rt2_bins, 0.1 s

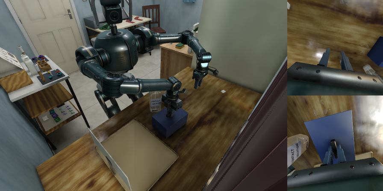R 475 -6 105, 1 -1 -100, 99 -11 1, 13. L 471 298 135, -1 1 -100, -2 -100 -1, 33. Base. Camera 799 -509 744, -56 52 -65, 71 71 -5

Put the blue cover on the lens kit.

0 128 128 131 127 129 128 162 128 128 128 128 128 128 179 128 128 128
